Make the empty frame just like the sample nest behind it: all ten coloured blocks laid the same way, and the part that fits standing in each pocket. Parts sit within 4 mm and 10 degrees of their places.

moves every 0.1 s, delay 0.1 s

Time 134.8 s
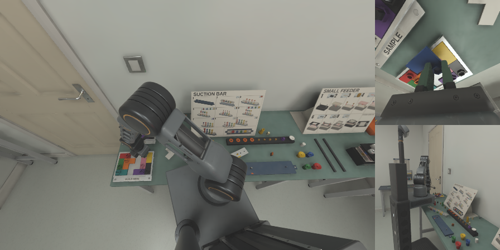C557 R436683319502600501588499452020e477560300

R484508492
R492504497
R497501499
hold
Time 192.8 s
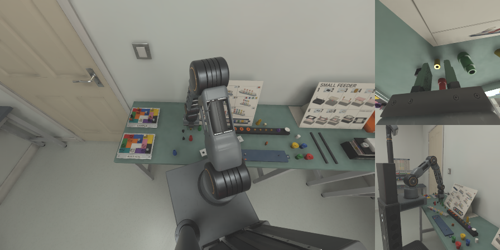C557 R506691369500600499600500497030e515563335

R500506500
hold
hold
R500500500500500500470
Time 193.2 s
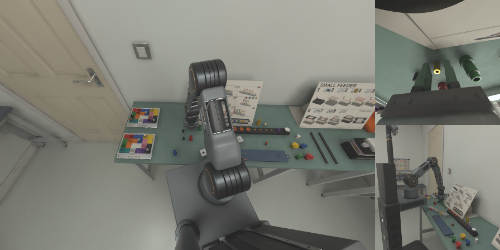C557 R506693369500600499600500497030e515565337

hold
hold
hold
hold
hold
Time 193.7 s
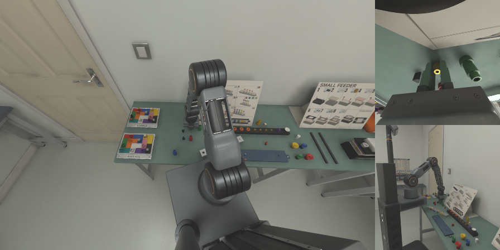C557 R506694369500600499600500497014e515565337

hold
hold
R500498500
R498494500
R493487499
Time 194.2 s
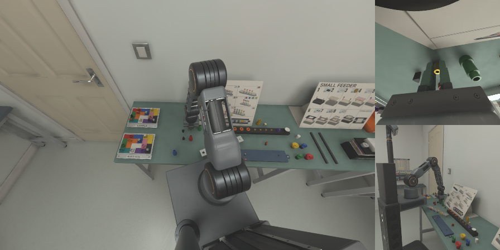C557 R506693369500600499600500497013e515565337

R486481497
R474477495
R463477494
R450482492
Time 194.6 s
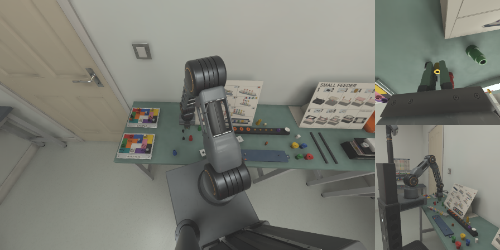C557 R498685367500600499600500497013e512560332

R441488490500500500500
R435494489
R432498489
R432500489
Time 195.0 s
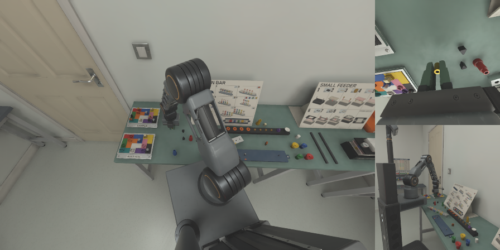C557 R473680363501600499600499497013e500559325

R432500488
R432500488
R432501488500500500500
R433501489
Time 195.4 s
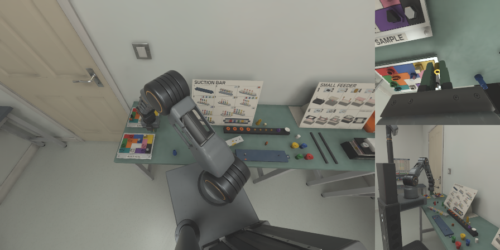C557 R444680358501600499600499497013e486565320

R435502490
R441504491
R450506492
R463507494
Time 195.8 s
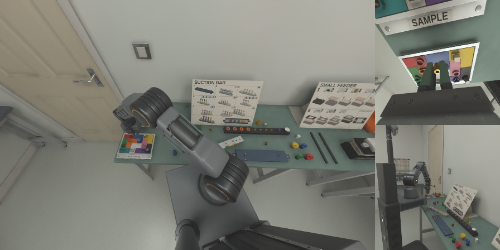C557 R419681354501600499600499497013e474577317

R476508496
R487506498
R495503500
R499501501
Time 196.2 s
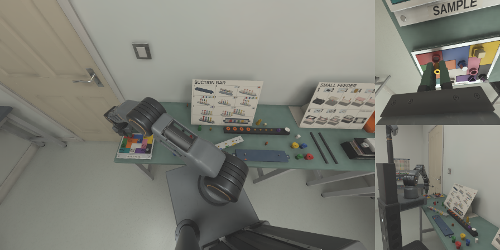C557 R409684352501600499600499497013e468586315

R500501501
hold
hold
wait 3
R500503500
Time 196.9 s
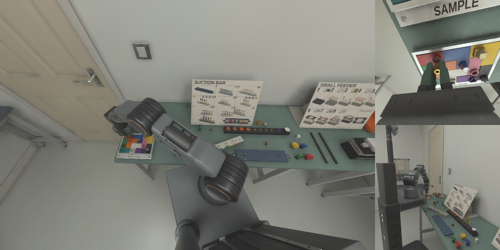C557 R409684352501600499600499497013e468586315

R500507500501500500500
R500507501
R500504501
R500503502
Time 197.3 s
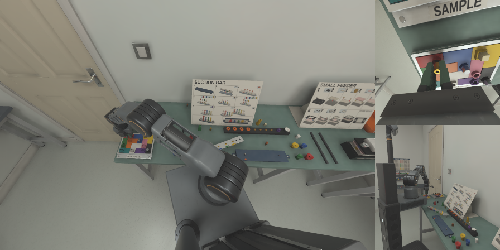C557 R409686353501600500600499497013e468588315

R501504503
R501504503
R500503502
R500503501
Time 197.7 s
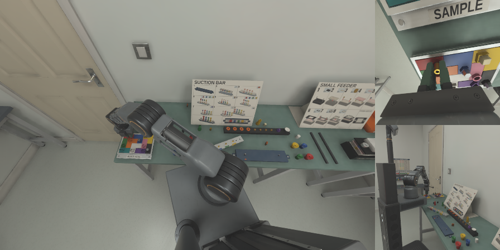C557 R409688353501600500600499497013e467589316

R500504500
R500504500
R500503499
hold
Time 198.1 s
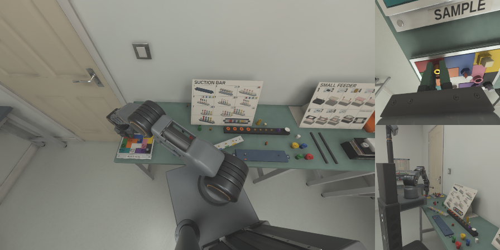C557 R409690354501600500600499497013e467590316

hold
hold
R500500500500500500510
R500499500500500500509
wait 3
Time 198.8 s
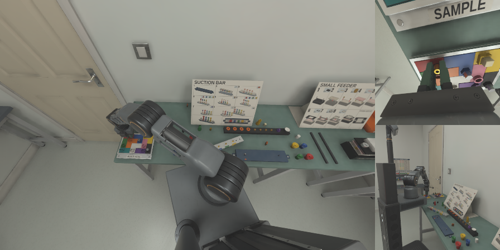C557 R409689353501600500600499497017e467590316

hold
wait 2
R500497500
R501492500500500500514
R503486502
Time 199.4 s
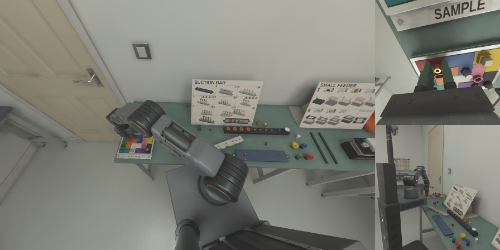C557 R409689353501600500600499497022e467590316

R505482505500502500500
R513486510501506500500
R521492516503509500500
R533497525504513499500
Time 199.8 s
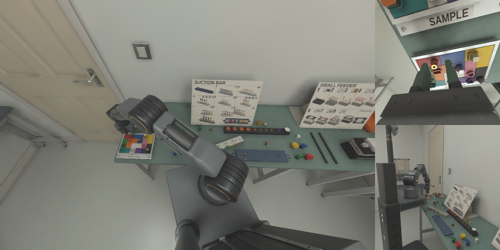C557 R413683356501600502600499491036e470584317

R542499533505517499500
R549499539507521499500
R554500542507522498500
R556500543507523497500
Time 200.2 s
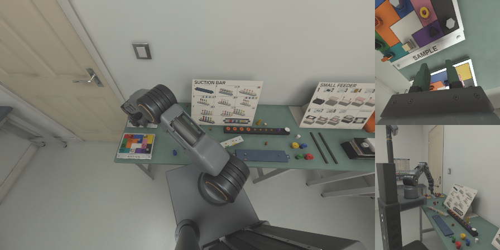C557 R431682371503599509594500466036e477578322

R556500543507523496500
R557500542506523495500
R557500542506523495500
R557501542506523495500
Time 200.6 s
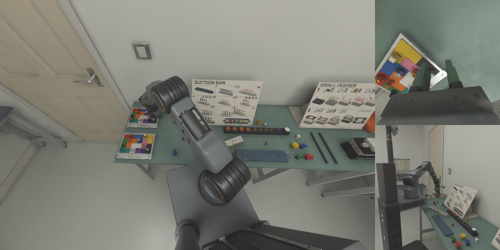C557 R455682389513598515578500437036e486576330

R556502542506523494500
R556504542505523494500
R555505541504523494500
R552505538503521494500
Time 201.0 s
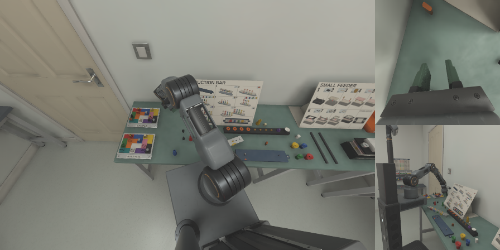C557 R478683406526595516553500415036e495581339

R545504532503518494500
R534503525502514495500
R524503518502510496500
R513502510501506498500
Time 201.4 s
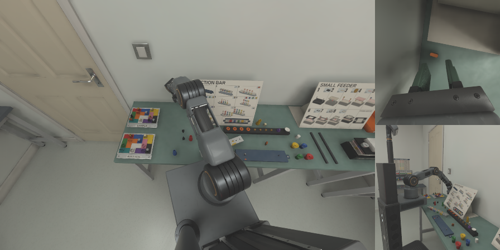C557 R495685418536593511531500405036e503591346

R506501505
hold
hold
R500500500
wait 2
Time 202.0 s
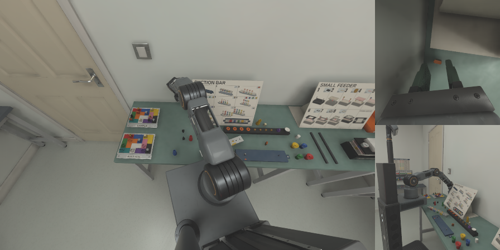C557 R498685420537592511527500404036e504594347

R500502500
R499506500
R499510500
R500513500
R500513500
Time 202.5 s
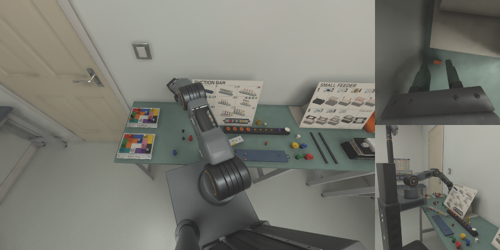C557 R498688420537592511527500404036e504596348

R500512500
R500509500
R500506500
R500503500
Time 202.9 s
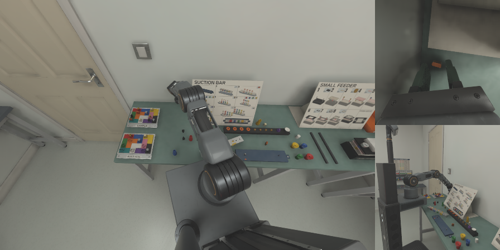C557 R498693420537592510527500404036e504600348

hold
R500500500
R500500500500501500465
hold
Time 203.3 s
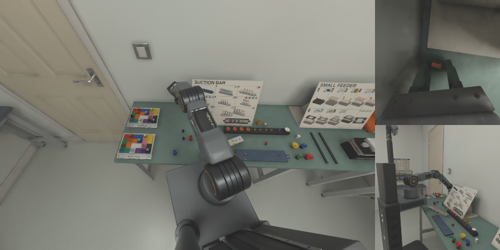C557 R498693420537592511527500404036e504601349

R500500500500500500500
hold
hold
hold
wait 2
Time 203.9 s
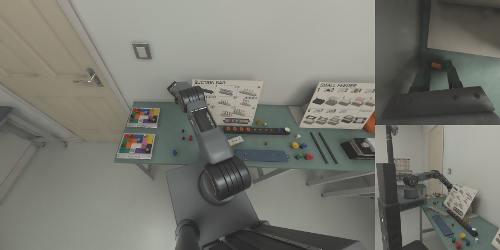C557 R498693420537592510527500404034e504601349

hold
hold
hold
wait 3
R500497499
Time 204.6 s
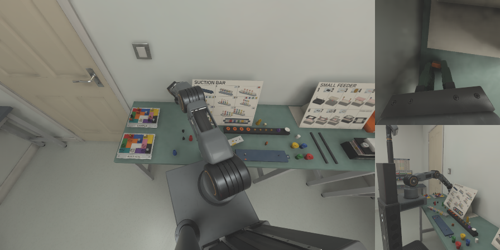C557 R498693420537592510527500404019e504601349

R499492498500499500500
R494484494500496500500
R487477489500493500500
R478474481500488500500
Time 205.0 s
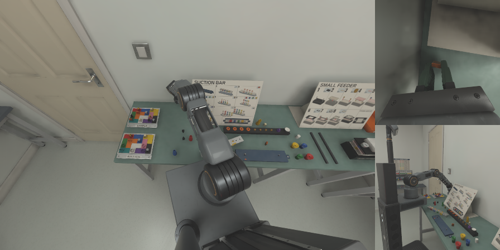C557 R496689418537592512531500405019e503597347

R469476473500483500500
R460483464499478500500
R454491459499475500500
R451497456500473499500
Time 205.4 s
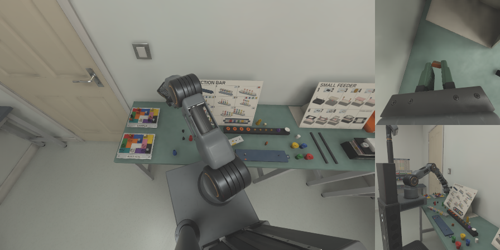C557 R482680406532592521555500416019e498581340

R449499454500472500500
R448500454499472500500
R448500454499472500500
R448501454500472500500
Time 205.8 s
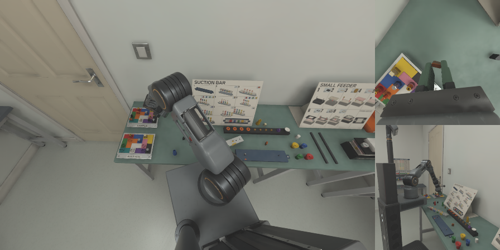C557 R460680387522592533584500445019e488572328

R448500453500472500500
R448500453500472500500
R447500454499472500500
R448502454499472500500
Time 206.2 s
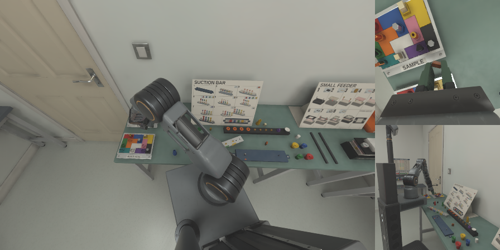C557 R439680367507592539599499484019e479569316

R450504455500473501500
R454507458500475501500
R460509464500478500500
R470510473500483500500
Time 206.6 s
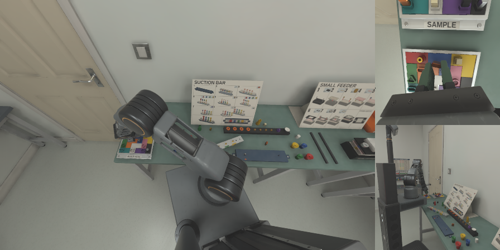C557 R418682349492592539598499521019e472570306

R478510481499488500500
R488507489499494500500
R495504496500498500500
R499501499500499501500
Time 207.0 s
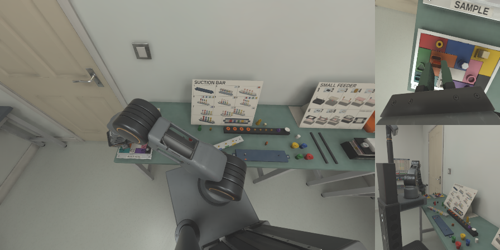C557 R411685341487592536593499536019e468574302

hold
hold
hold
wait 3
R499501502
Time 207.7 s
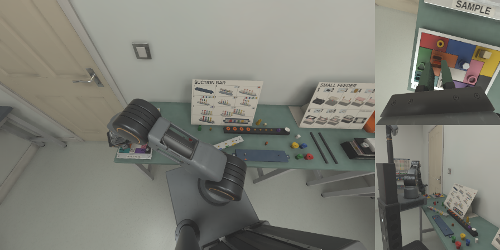C557 R410686341486592536593500536019e467574302

R499503504
R499504505
R499504506
R499503506
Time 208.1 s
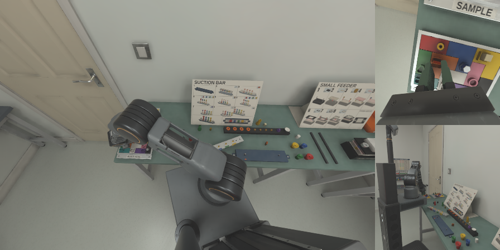C557 R410687343486592536593500536019e467575303

R499504505
R499504503
R500504500
R500504499
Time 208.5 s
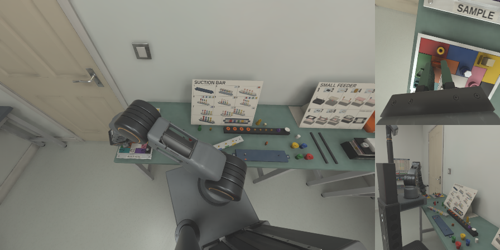C557 R410688344486592536593500536018e466577304

R500503499
hold
hold
R501501500500500500510
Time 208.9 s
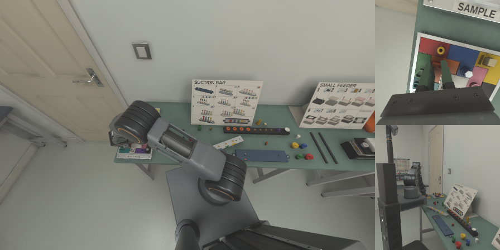C557 R409689344486592537593500536018e466578304

R501500500500500500509
hold
hold
hold
hold
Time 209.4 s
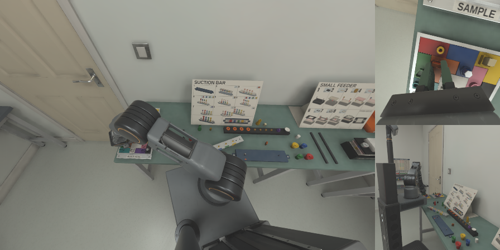C557 R410689344486592537593500536018e466577304

hold
hold
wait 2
R500496500
R500492500500500500504
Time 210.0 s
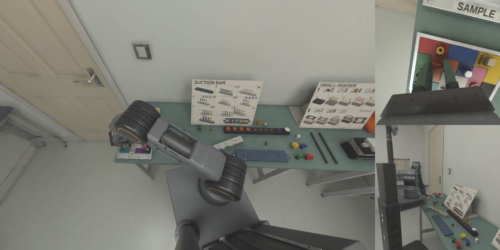C557 R410689344486592537593500536027e466577304

R501486500
R504483500499501500500
R511485503498503499500
R521493505497505499500
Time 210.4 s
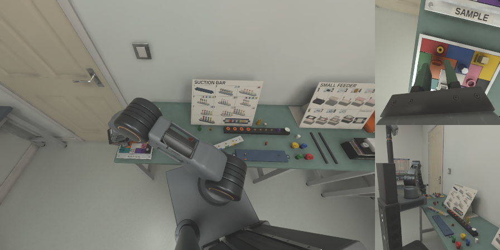C557 R410684344486592536593500536031e468573303

R533498509496509499500
R545500511494512498500
R554501513493515498500
R560501515492517498500
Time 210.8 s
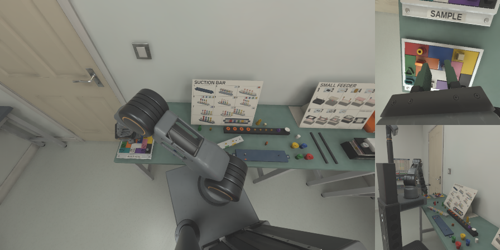C557 R423682347492594532597500524031e474568307

R563502516491518499500
R564503516491518500500
R565504516491518500500
R564504515491518500500
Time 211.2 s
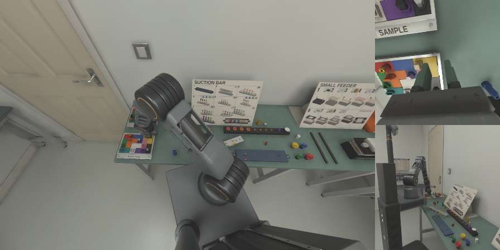C557 R449683354500598521600501499031e484562314

R563504515491518501500
R561504515492517501500
R555503514493515501500
R547503512494513502500
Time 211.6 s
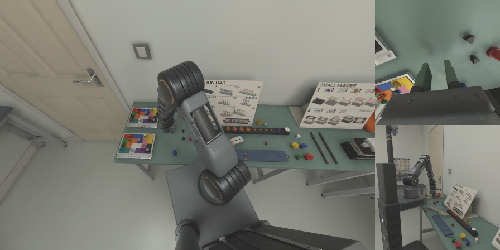C557 R476684360502600508596501473031e497559324

R534502508495510501500
R523502506497507501500
R512501504
R506500502499501500500
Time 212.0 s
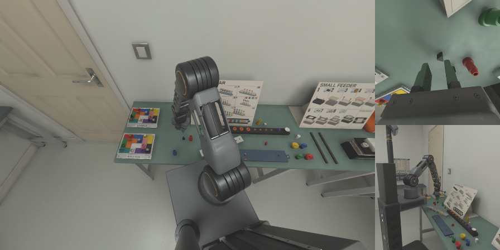C557 R491685364500600501591500459031e507559329

hold
R500500500
hold
hold
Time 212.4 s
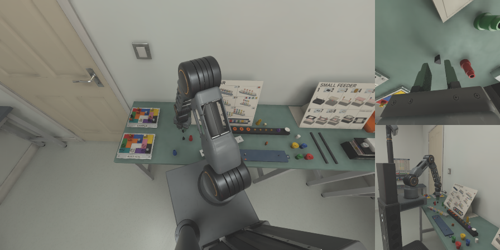C557 R493685364500600500591500458031e508559329

hold
R500503500
R500506500
R500510500
R500513500
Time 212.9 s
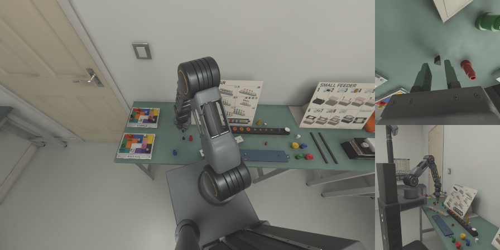C557 R493687364500600500591500458031e507560330

R500513499
R500512500
R500509500
R500506500
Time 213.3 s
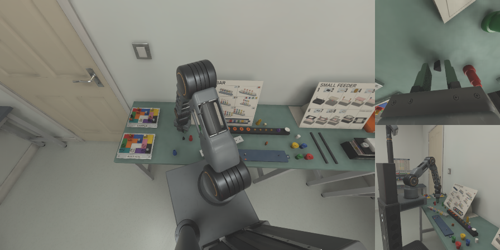C557 R493692364500600500591500458031e506564333

hold
hold
R500500500500500500469
hold
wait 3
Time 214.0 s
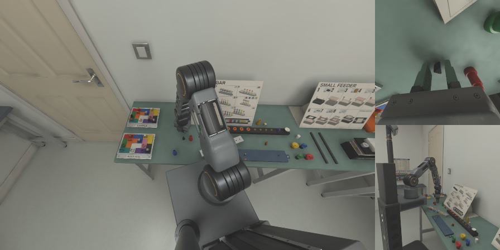C557 R493693364500600500591500458029e506565334

hold
hold
hold
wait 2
R500498500
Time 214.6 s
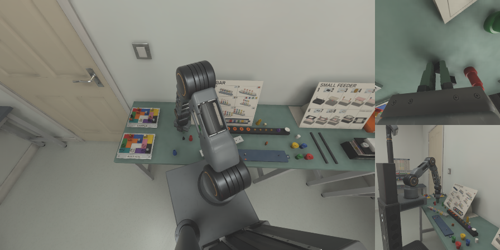C557 R493693364500600500591500458014e506565334

R499494500
R495487498500498500500
R488481496500496500500
R477478493500493500500
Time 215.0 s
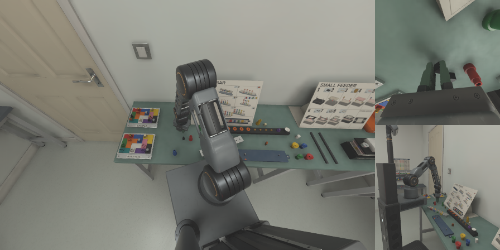C557 R491690364500600500591500460014e506563332

R466477490500491500500
R454481486500487500500
R446487484500484500500
R440494482499482500500
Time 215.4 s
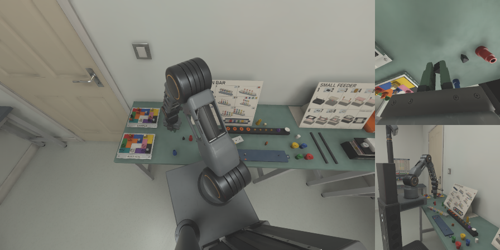C557 R475681359500600500597500474014e500558324

R437499481499482500500
R436501481500482500500
R436500481500482501500
R437500481500482501500
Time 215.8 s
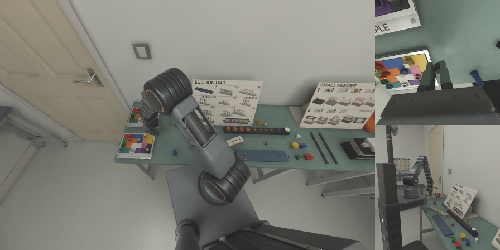C557 R449680351501600500600499500014e488561318

R437500481500482500500
R437501481500482500500
R438502481499482501500
R444505483499483501500
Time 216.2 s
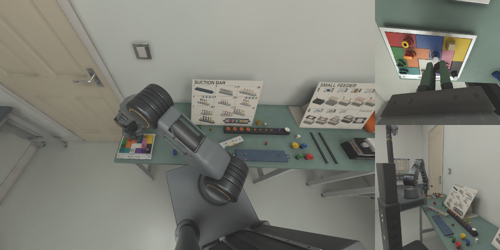C557 R423681343501600500597499526014e475570312

R450507486500485501500
R461510489500489501500
R472511492500492501500
R485509496500495500500
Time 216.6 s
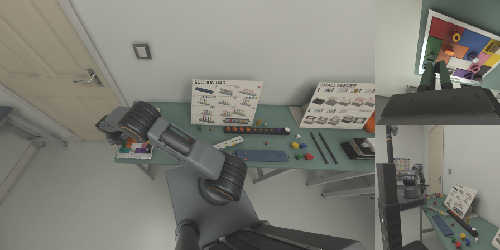C557 R404684337501600500590500544014e466582308

R493505498
hold
hold
hold
hold
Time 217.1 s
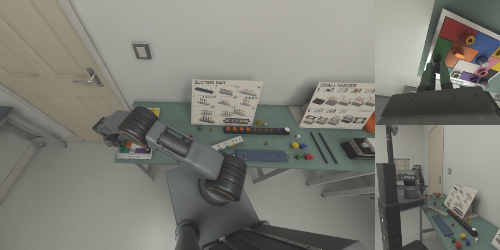C557 R401686336501600500588499547014e463587307

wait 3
R500502501
R500504502
R500505502
R499504502
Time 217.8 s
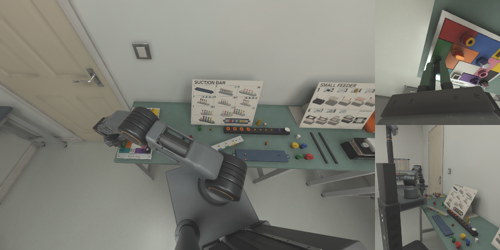C557 R401687337501600500588499547014e463588307

R499504502
R500504502
R500503501
R500503500
